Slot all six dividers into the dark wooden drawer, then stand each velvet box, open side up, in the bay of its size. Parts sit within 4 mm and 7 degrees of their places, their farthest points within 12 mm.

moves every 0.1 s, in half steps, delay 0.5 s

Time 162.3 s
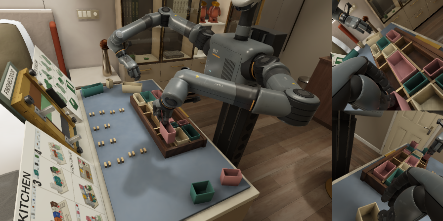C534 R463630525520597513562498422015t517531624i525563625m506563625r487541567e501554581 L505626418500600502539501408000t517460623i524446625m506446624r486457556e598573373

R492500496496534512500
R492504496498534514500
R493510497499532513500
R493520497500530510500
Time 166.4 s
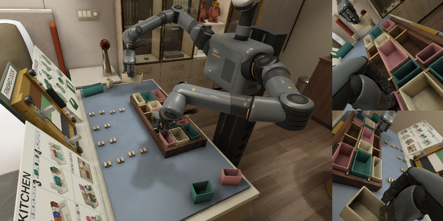C534 R457626523500600500503500400000t517540623i524555624m506553624r486543556e520552600 L505640418501600500542499409000t517461623i524447624m506446624r486457556e597578373

R543498460500462500500 L514458475500502500500t500504500i500495500m500495500r500501501
R541498458500462500500 L527470449501506502500t500506500i501494500m500494500r500501505
R543498457500462500500e471492469 L539484423501510502500i501493500m500494501r500503506
R545500456500462500500e471490466 L549494406500512500500r500502507
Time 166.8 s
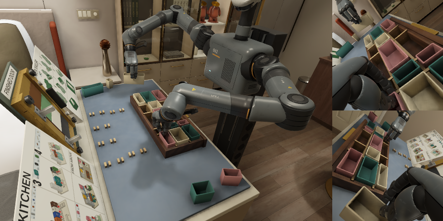C534 R462625518500600500519500402000t517540623i524555624m506553624r486543556e518551598 L505639418501600500542499409001t517463624i524445625m506445624r486457556e597577373

R543498457500462500500 L552498401500512500500r500501505
R543500460500462500500 L552500401500512500500r500500504e534484500
R543500460500462500500 L551500402502512499500
R541500458500462500500 L551500402502512499500
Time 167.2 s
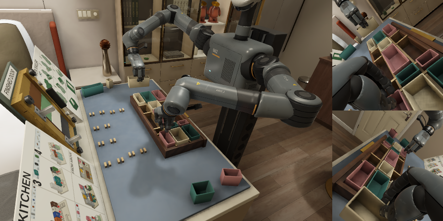C534 R471625509500600499546499411000t517540623i524555624m506553624r486543556e512551593 L508631413501600500540500408009t517466623i525441624m506440624r487458558e601574373

R541498458500462500500 L551502402500512500500
R541498458500462500500 L551502400500512500500
R543498460500462500500e472494446 L550506405500510500500
R543500460502462499500t502515494m500494497 L544514417500510500500
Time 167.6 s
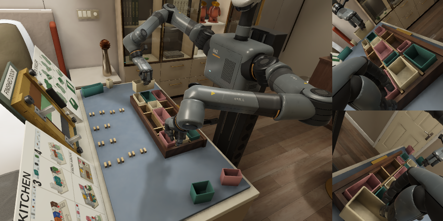C534 R481625500500600499570500428000t517540623i524555624m506553624r486543556e506549586 L519630392500600500532500405015t517469623i525437624m506438625r487460565e611571372

R541500458500462500500 L531522441
R541500458500462500500 L516524467500504500500
R543498460500462500500 L506516488
R543498460500462500500e482498437 L500506497
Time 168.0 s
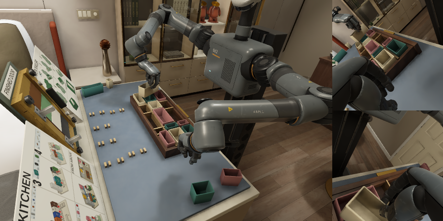C534 R490625491500600499587500451000t517540623i524555624m506553624r486543556e500549576 L530630371499600502523502403015t517469623i525437624m506438625r487460566e615570373

R543500460500462500500e485498434 L500500500
R541500458500462500500e487502430
R541498458500462500500e491504433
R543498460500462500500e494504430 Le497494500
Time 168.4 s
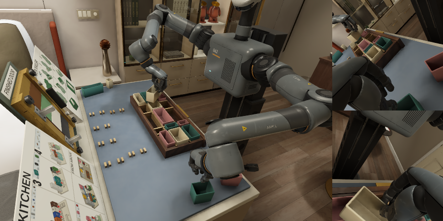C534 R499625482500600500597500478000t517540623i524555624m506553624r486543556e494549564 L537634358499600502518503402015t517469623i525437624m506438625r487460566e615572372

R543500460500462500500e498504428
R541500458500462500500e501506428
R540502459498464501500e504508430
R536506464498468501500e508508438
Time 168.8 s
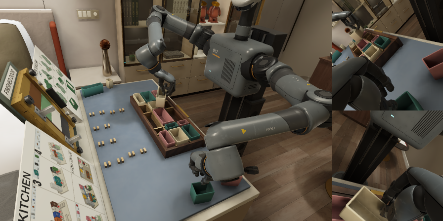C534 R508625473501600500600499506000t517540623i524555624m506553624r486543556e491549550 L537635358499600502518502402015t517469623i525437624m506438625r487460566e614573372

R529512475500476500500e507510451
R518514484499484498500e504510465
R507510493499492498500
hold
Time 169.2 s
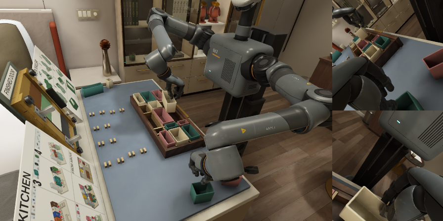C534 R517625464501600500594499535000t517540623i524555624m506553624r486543556e491550534 L537635358499600502518502402015t517469623i525437624m506438625r487460566e614572372

hold
hold
R501512502 L501514502
R501526502 L501526502t500498500i500502500m500503500
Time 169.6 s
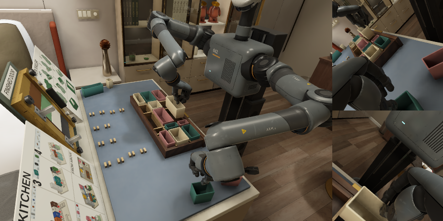C534 R524627458501600500586499552000t517540623i524555624m506553624r486543556e492552524 L537635357499600502518502402015t517469623i525437624m506438625r487460566e614572372

R500532500500498500500 L500532500t500496500i500504500m500505500
R499532498 L499528498i500505500m500505500
R500538500 L500518500t500496500i500505500m500505500
R501540502e498516494 Lt500497500i500505500m500505500
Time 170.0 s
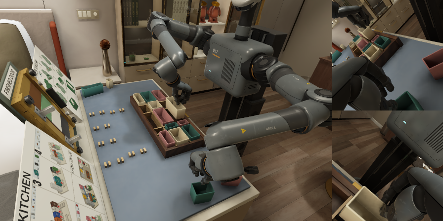C534 R524627457501600500585499553000t517540623i524555624m506553624r486543556e492552523 L537635358499600502518502402015t517469623i525437624m506438625r487460566e614572372

R501534502e500512493 Lt500497500i500505500m500505500
R500526500e499510496 L501498502t500497500i500505500m500504500
R500516500e499508498 Lt500499500i500503500m500501499
R500508500e500502500 L500498500t501495498i500502499m500503498r500500499
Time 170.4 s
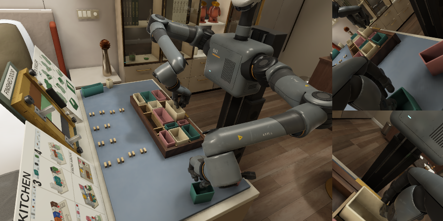C534 R524633458501600500585499553000t517540623i524555624m506553624r486543556e491556522 L537640358499600502518502402010t517467623i525439625m506441625r487460566e613574372

L500492500t501489496i500505498m500505497r500500497
L500482500t502485495i500506497m500507497
L500466500i499507497r500500497
L498454501t502486495i499508497m500507497r500500497
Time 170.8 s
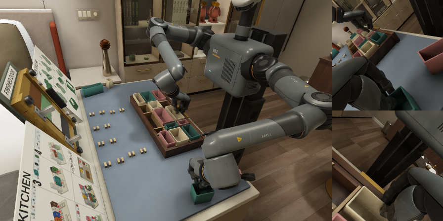C534 R524641458501600500585499553000t517540623i524555624m506553624r486543556e491559520 L537642358499600502518502402001t517463624i524445625m506447625r487460566e614574372

L498444501
L500442500r500500497
L499450498
L499464498r500499497
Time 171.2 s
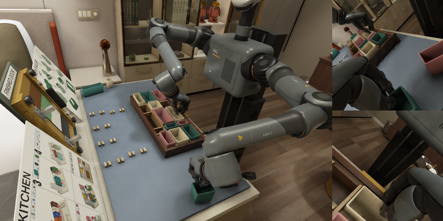C534 R524642458501600500585499553000t517540623i524555624m506553624r486543556e491559520 L538640358499600502518502402000t517462623i524446625m506448624r487460564e614574372

L500480500
hold
Lt501486495r500499498
hold
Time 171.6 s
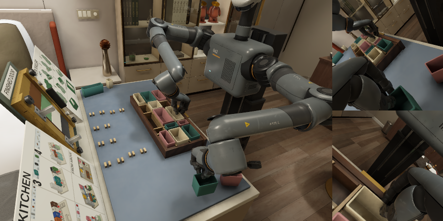C534 R524642458501600500585499553000t517540623i524555624m506553624r486543556e491559520 L538629358499600502518502402000t517462623i524446625m506448624r487460561e615570373

Rt501511496i500494498m500495498
R500502500t500504499i500498499m500498499
R500500500t500499500i500501500m500501500 L500500503
R500498500t500499500 L496500518500506500500
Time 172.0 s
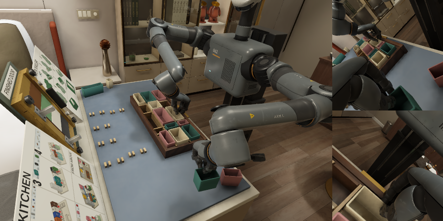C534 R524642458501600500585499553000t517540623i524555624m506553624r486543556e491559520 L538624358499600502518502402000t517462623i524446625m506448624r487458558e616569373

R500492500t500498500i500502500m500502500 L492498537500514500500
R500472500t500498500i500502500m500503500 L486498566500522500500e496492501
R497454502500502500500i500502500m500502500 L483498590500528500500
R484456509500510500500t500495500i501506500m500507500r500499503 L481498604500532500500
R470470514500520500500t500495500i500505500r500498506 L479498608502536499500
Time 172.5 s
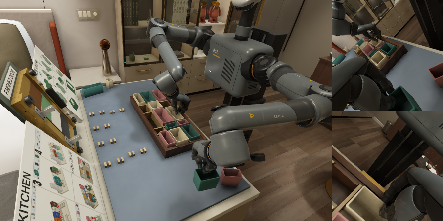C534 R524642458501600500585499553000t517538623i524556624m506554625r486543556e491559520 L537624358499600502517502402000t517462623i524446625m506448624r486458556e616569373

R454484518500530500500r500497507e493490545 L477498609502536499500
R442492519500536500500r500499506e493492552 L477498609502536499500
R439498521499536498500t500499500r500500505e494494551 L479498608500536500500
R442500522499536498500 L481498607500534500500
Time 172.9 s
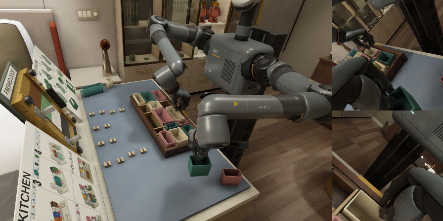C534 R524635458501600500585499552005t517536623i525558624m506557625r486543556e491557522 L534624373499600502500502400000t517462623i524446625m506448624r486458556e615568373

R442498522500538500500 L481498607503534500500e439516507
R439500521501538502500 L480498610503536500500e428514509
R439500521500538500500 L479498608500536500500e423518516
R439500521500538500500 L479498608500536500500e417520522
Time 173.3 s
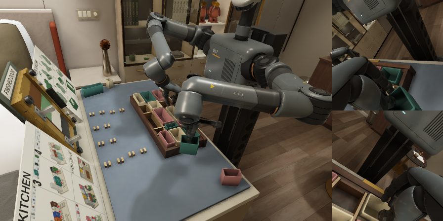C534 R513632461501600499595499531015t517532623i525563624m506563625r487540564e490554531 L529623397501600502473502404000t517462623i524446625m506448624r486458556e608571372

R442500522500538500500 L479498608502536499500e413518533
R442498522500538500500 L479498608502534499500e409514541
R441498520498536501500 L479498608501534502500e412512548
R442500522500536500500 L481500607501534502500e413514557
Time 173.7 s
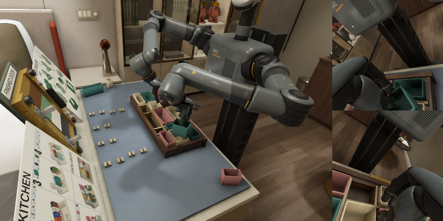C534 R500632466501600499600499504015t517531623i525563624m506563625r487540566e489554541 L525623420501600502449502414000t517462623i524446625m506448624r486458556e594574374

R441496520500538500500 L478496607501536502500e411506571
R442502522500538500500 L481502607500536500500e417506576
R440500523498536501500 L479502606501532502500e423504585
R442500522498536501500 L481506594501530502500e436504582
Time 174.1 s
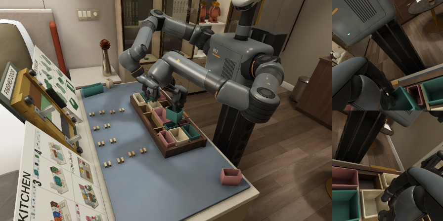C534 R487632471501600499597499475015t517531623i525563624m506563625r487540566e489554550 L520623444503600501428503431000t517462623i524446625m506448624r486458556e575578380

R442498519500538500500 L489512567501522502500e456502563
R441498520500538500500 L493516539500514500500
R442500519500536500500 L497510517
R441498520501538502500 L500504503
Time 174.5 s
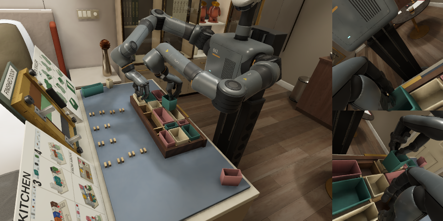C534 R474632475500600499586499449015t517531623i525563624m506563625r487540566e490554556 L516623467503600500412502453000t517462623i524446625m506448624r486458556e556580395

R441500520501538502500
R441500520500536500500e506494508
R442500522498538501500
R441498520498538501500
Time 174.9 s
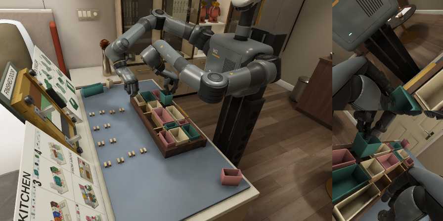C534 R461632480500600498569499428015t517531623i525563624m506563625r487540566e492555561 L513626480503600500406503466000t517462623i524446625m506448624r486458556e545580409

R442498522500536500500
R441500520500538500500
R439500521500538500500
R440500523500538500500
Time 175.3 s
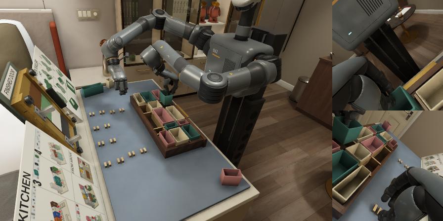C534 R448632484500600499546499411015t517531623i525563624m506563625r487540566e492555564 L513626480503600500406503466000t517462623i524446625m506448624r486458556e545581409

R441498520501538502500e498496494
R441498520501536502500e499496491
R441498520498536501500e499494488
R442500522498538501500e497498490
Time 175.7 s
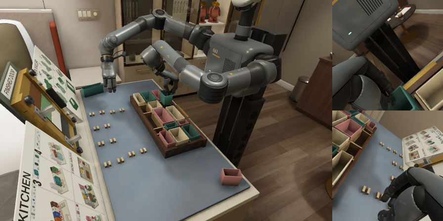C534 R436632489500600499519499402015t517531623i525563624m506563625r487540566e493555565 L513626480503600500406503466000t517462623i524446625m506448624r486458556e545581409

R441498520501538502500
R441500520500538500500
R441500520500538500500
R442500522501536502500
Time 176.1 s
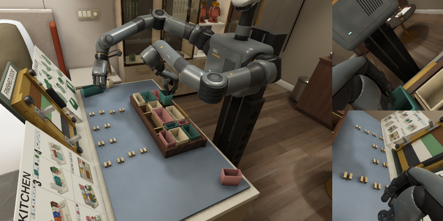C534 R423632494499600500492500400015t517531623i525563624m506563625r487540566e492555564 L513626480503600500406503466000t517462623i524446625m506448624r486458556e545581409

R441498520501536502500
R441502520500538500500 Lt502486495m500506497r500499500
R443508521498536501500
R450514519500532503500e490514465
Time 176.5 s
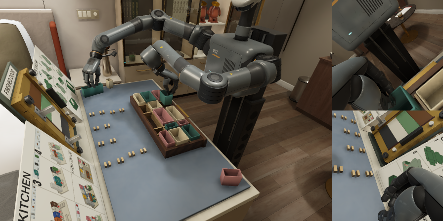C534 R410632498499600499464499407015t517531623i525563624m506563625r487540566e491556561 L513626480503600500406503466000t517462623i524446625m506448624r486458556e545581409

R465524513501522502500e492518469
R482528506501512502500e492518479
R494520502
hold
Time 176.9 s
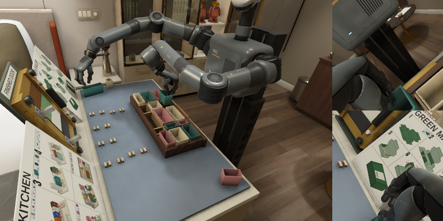C534 R397632502499600500439500420015t517531623i525563624m506563625r487540566e489558555 L513626480503600500406502466000t517462623i524446625m506448624r486457556e545581409

R501500502500500500500
hold
R500500500
hold
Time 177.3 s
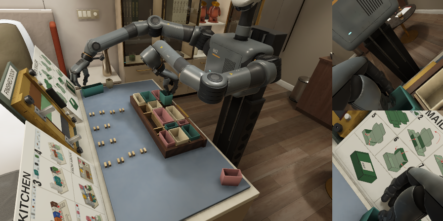C534 R390637505499600500429499430015t517531623i525563624m506563625r487540566e488562549 L513626480503600500406503466000t517462623i524446625m506448624r486457556e545581409

R500502500 L500502500
R500512500 L500512500503500500500
R502524499t500502500i500498500m500497500 L502522499
R502530499t500504500i500496500m500495500 L502530499
R500528500t500504500m500495500 L500532500
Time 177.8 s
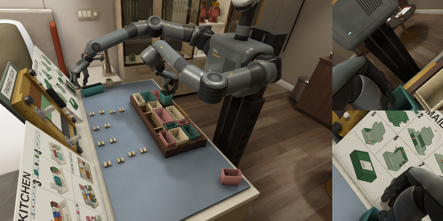C534 R390638505498600500429499430015t517531623i525563624m506563625r487540566e488562548 L513626480503600500406503466000t517462623i524446625m506448624r486457556e545581409

R500518500t500504500i500496500m500495500 L500538500
Rt500504500i500496500m500495500 L500540500
Rt500504500i500496500m500495500 L502534499
Rt500504500i500495500m500495500 L502526499
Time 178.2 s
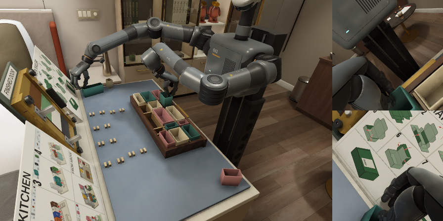C534 R391641505499600500429499430013t517532623i525562624m506561625r487540566e487564548 L513629480503600501406503466000t517462623i524446625m506448624r486457556e546582409

Rt500499500i500495500m500499500 L500514500
Rt500503499i500499500m500498499 L501508502
R501492502t501510496i500497498m500495497r500500498
R501482502t502516494i500495497m500493496r500500497
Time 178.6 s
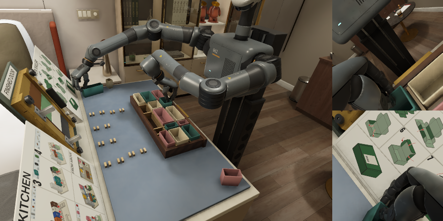C534 R390644505499600500429499430003t517537623i524557625m506555625r487540566e487566547 L513638480503600501406503466000t517462623i524446625m506448624r486457556e546586409

R500466500t502516494m500493496
R500452500i499493497r500500497
R500442500r500500497
R501440502e506466501
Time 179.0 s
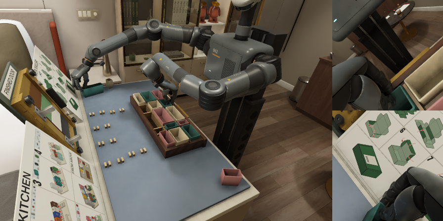C534 R391644505499600500429499430000t517537624i524554625m506553625r487540566e487566547 L513640480503600501406503466000t517462623i524446625m506448624r486457556e546588410

R501450502r500500497
R500462500
R500482500
Rr500501498
